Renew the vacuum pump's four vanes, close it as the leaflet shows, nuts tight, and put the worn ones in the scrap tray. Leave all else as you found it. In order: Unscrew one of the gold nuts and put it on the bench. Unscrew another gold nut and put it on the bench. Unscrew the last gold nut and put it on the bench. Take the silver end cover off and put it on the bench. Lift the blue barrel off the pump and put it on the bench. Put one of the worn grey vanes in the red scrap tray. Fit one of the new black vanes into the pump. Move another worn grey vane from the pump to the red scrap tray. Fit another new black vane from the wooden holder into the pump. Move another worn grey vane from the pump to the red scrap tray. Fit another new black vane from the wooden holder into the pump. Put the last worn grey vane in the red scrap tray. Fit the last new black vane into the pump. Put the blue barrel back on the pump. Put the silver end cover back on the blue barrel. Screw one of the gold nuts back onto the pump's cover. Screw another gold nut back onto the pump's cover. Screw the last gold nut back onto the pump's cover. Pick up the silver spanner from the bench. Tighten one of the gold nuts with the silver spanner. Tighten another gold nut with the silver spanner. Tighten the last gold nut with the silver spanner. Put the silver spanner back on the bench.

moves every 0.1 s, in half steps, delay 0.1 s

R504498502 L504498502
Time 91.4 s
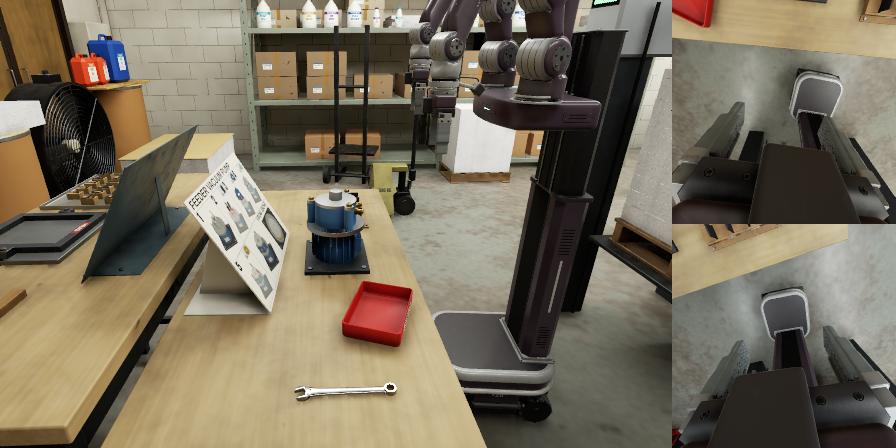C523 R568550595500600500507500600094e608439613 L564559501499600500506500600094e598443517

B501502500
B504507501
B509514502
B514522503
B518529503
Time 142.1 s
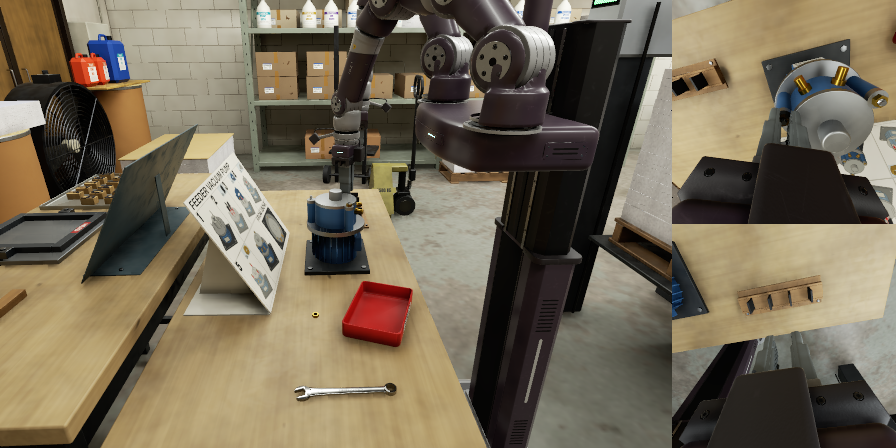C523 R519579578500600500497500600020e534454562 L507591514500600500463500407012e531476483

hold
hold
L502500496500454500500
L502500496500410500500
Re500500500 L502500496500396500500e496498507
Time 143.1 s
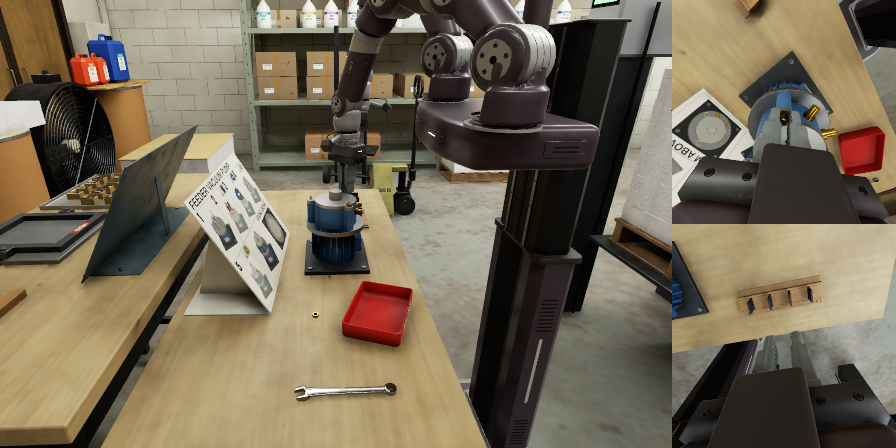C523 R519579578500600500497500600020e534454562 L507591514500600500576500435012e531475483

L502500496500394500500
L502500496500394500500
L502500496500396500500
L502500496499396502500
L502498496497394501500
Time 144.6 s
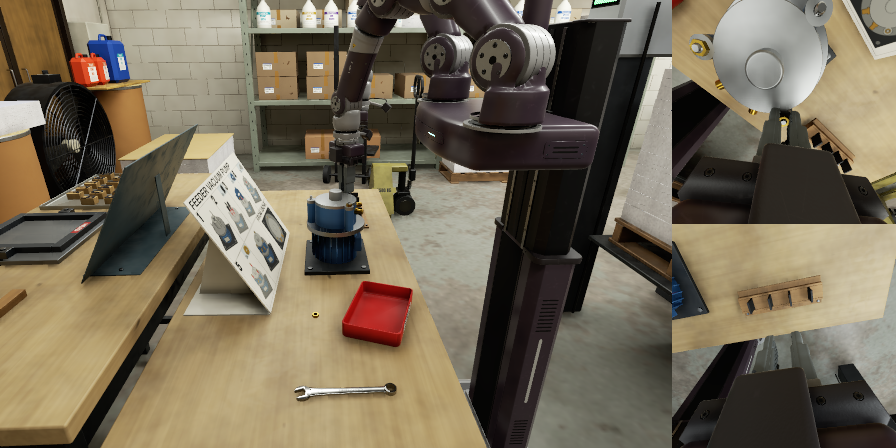C523 R519579578500600500497500600020e534454562 L507590514500600500432500573012e531475483

L504498497500396500500
L504498497500394500500
L504498497499402502510
L504498497499440502508
L501498498500486500500
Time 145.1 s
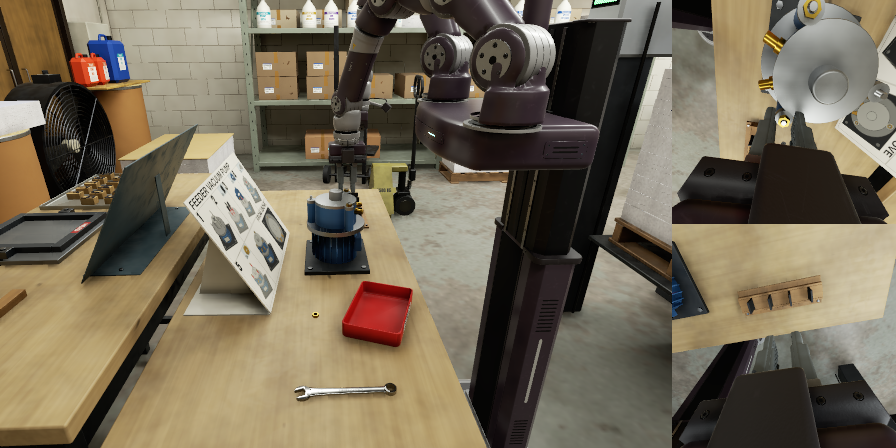C523 R519579578500600500497500600020e534454562 L507590514500600500401500489022e531475483

L501498498501542498500
L501498498500586500500
L501498498500604500500
L503498499501606498500
L503498499501604498500
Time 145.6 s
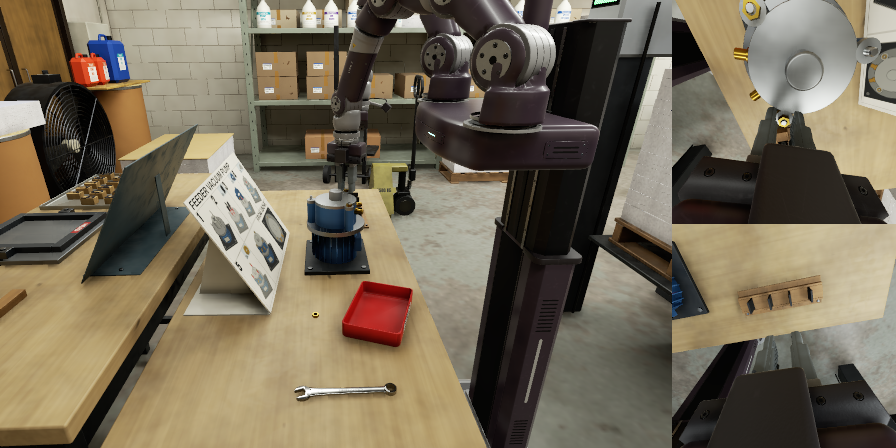C523 R519579578500600500497500600020e534454562 L507590514500600500412500547020e531475483

L501498498500604500500
L501500498500606500500
L503498499501606498500
L503498499501604498500
L501498498502604501500
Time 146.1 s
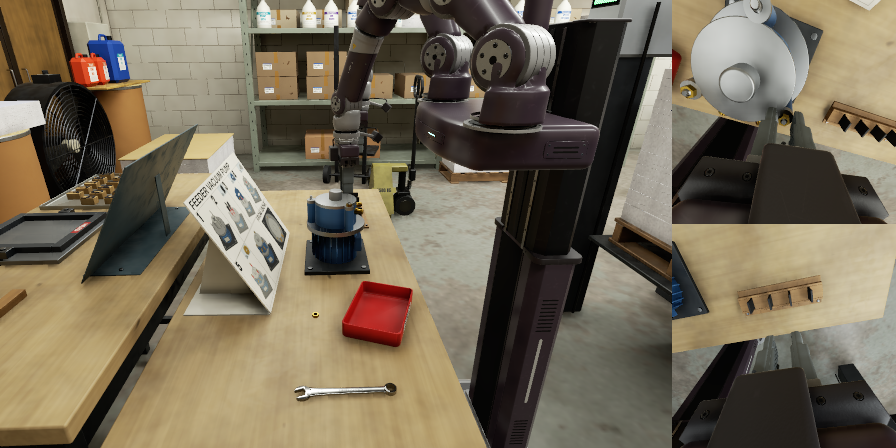C523 R519579578500600500497500600020e534454562 L507590514500600499492501600020e531476483

L502498496502606501500
L502498496500606500500
L501498498500604500500
L503498499500604500500
L503498499500606500500
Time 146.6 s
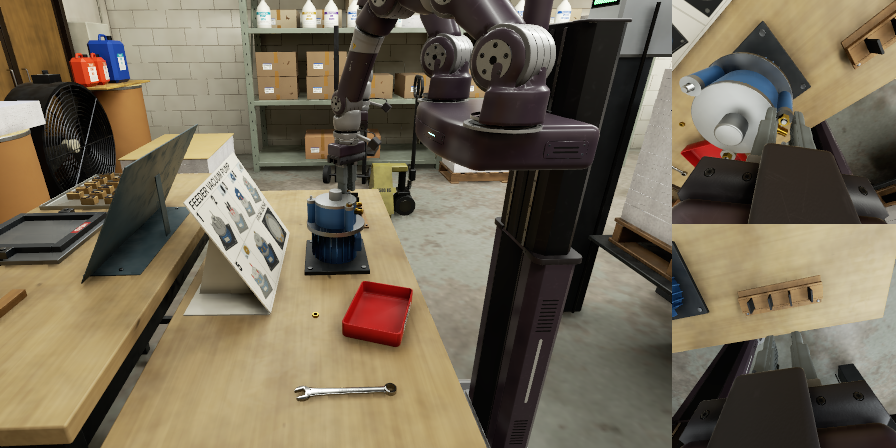C523 R519579578500600500497500600020e534454562 L507590514500600500580500560020e531475483

L504500497500606500500
L502500496500604500500
L501498498500604500500
L501498498500606500500
L503498499500606500500
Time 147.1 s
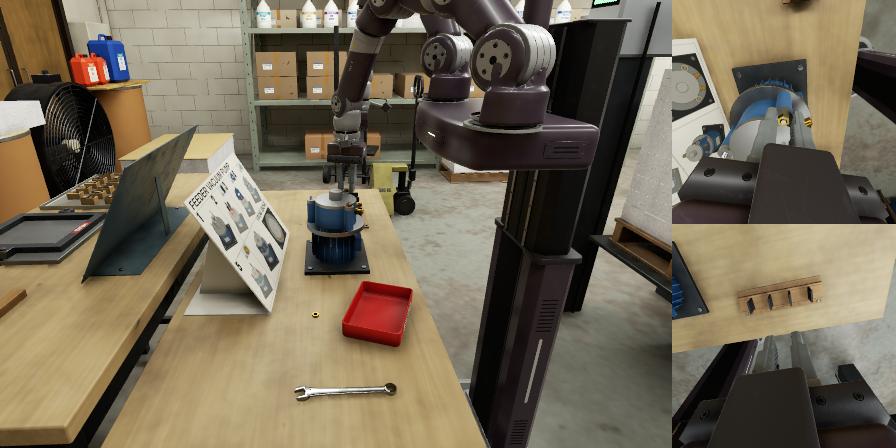C523 R519579578500600500497500600020e534454562 L507590514500600500589500455020e531475483

L503498499500604500500
L501498498501604498500
L502498496501606498500
L502498496500604500500
L504498497500604500500
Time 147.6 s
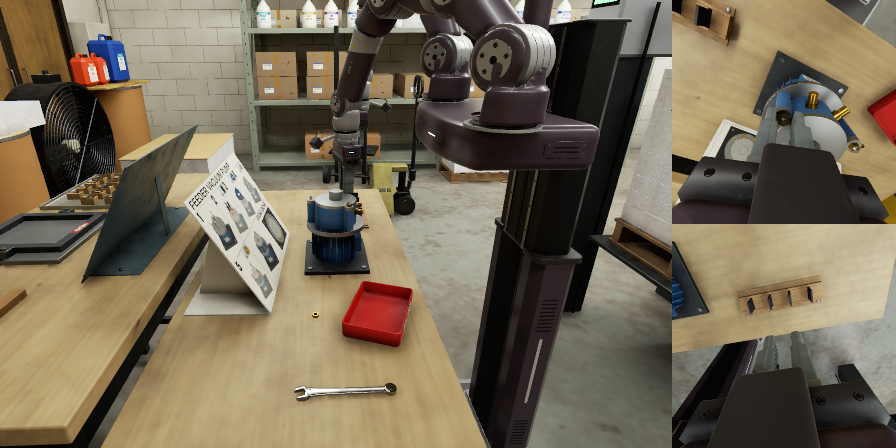C523 R519579578500600500497500600020e534454562 L507590514500600500510500400020e531475483

L503498499500598500500
L503498499502560501500
L501498498502520501500
hold
L501498498500500500480
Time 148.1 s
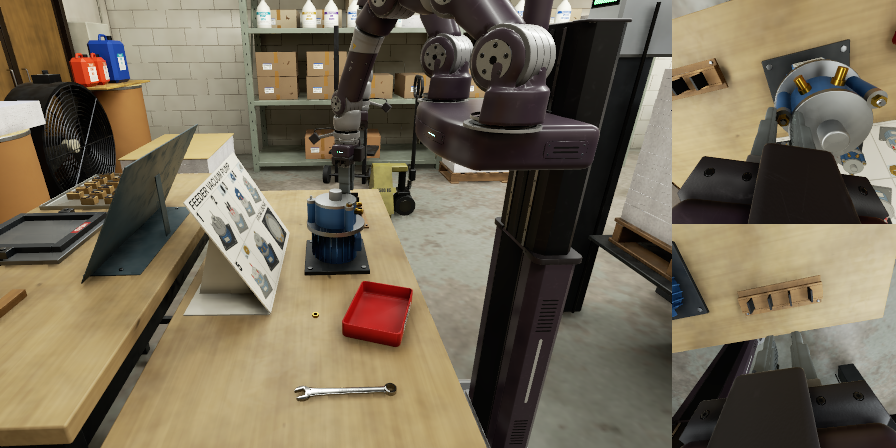C523 R519579578500600500497500600020e534454562 L507590514500600500463500407020e531475483

hold
L504500497
hold
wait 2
L502500496500454500500
L502500496500410500500
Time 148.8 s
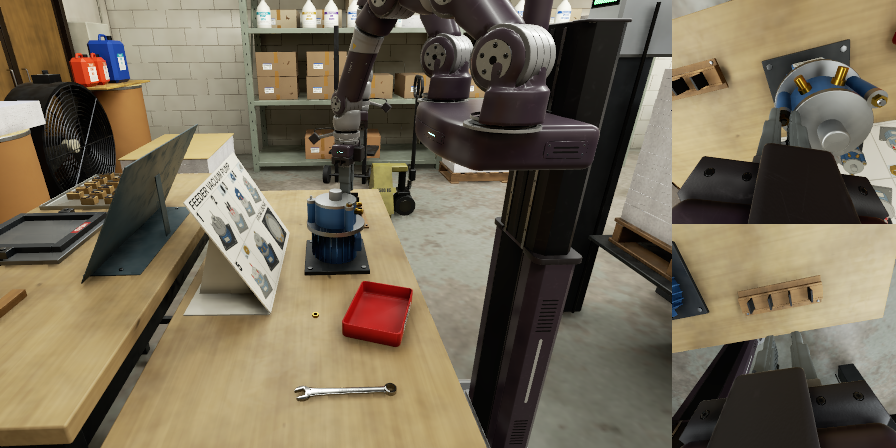C523 R519579578500600500497500600020e534454562 L507590514500600500463500407012e531475483

L502500496500396500500
L502500496500396500500
L502500496499396502500
L502500496499396502500
L502498496500394500500
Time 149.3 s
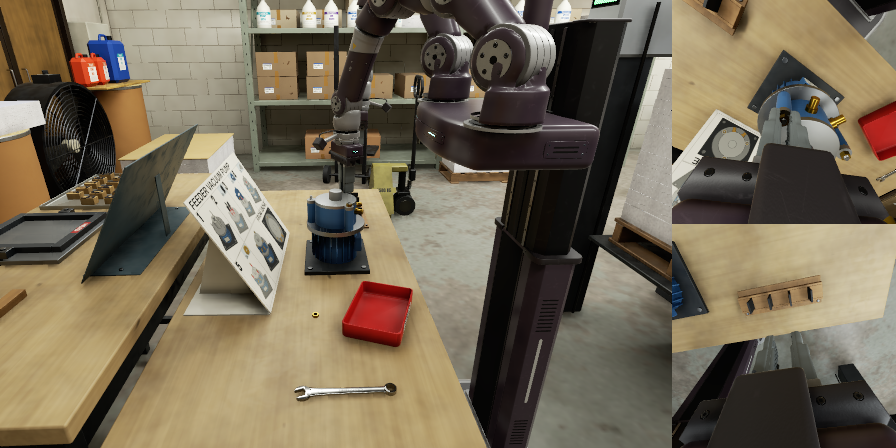C523 R519579578500600500497500600020e534454562 L507590514500600500562501421012e531475483

L502498496500394500500
L502498496498396499500
L502498496500396500500
L502498496500394500500
L502498496500394500500
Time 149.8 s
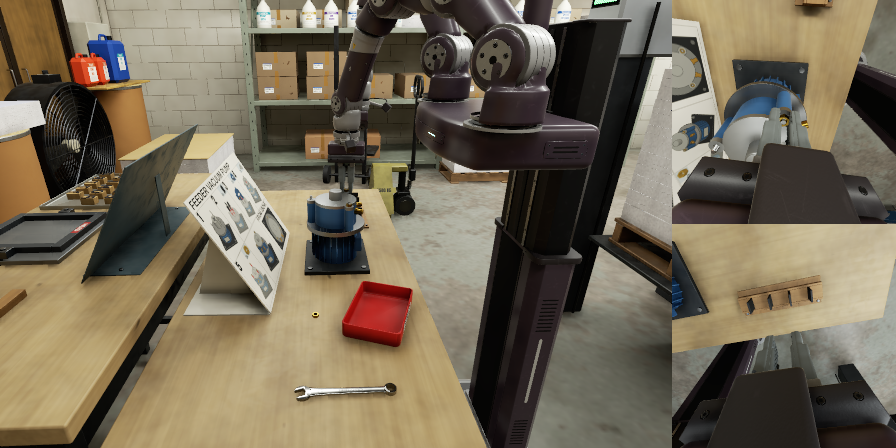C523 R519579578500600500497500600020e534454562 L507590514500600500600500500012e531475483

L502498496497396501500
L502498496498396499500
L502498496500394500500
L502498496499394502500
L502498496499396502500
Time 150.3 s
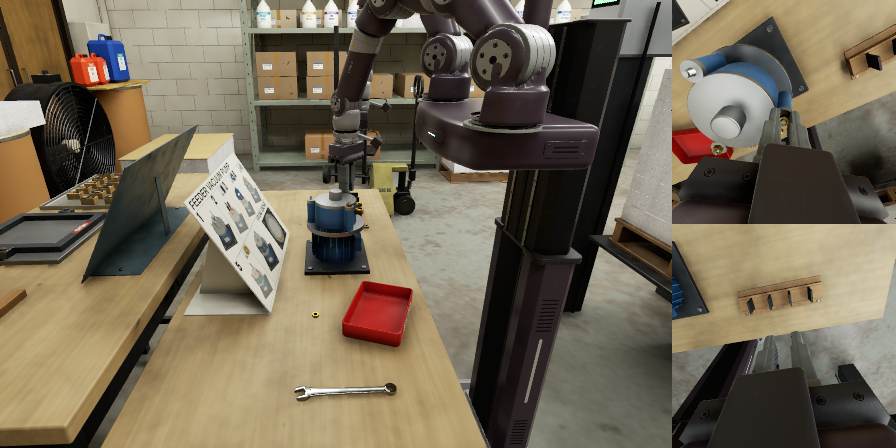C523 R519579578500600500497500600020e534454562 L507590514500600500544500590012e531475483

L502498496499396502500
L502498496499396502500
L502498496500394500500
L502498496500394500500
L502498496499396502500
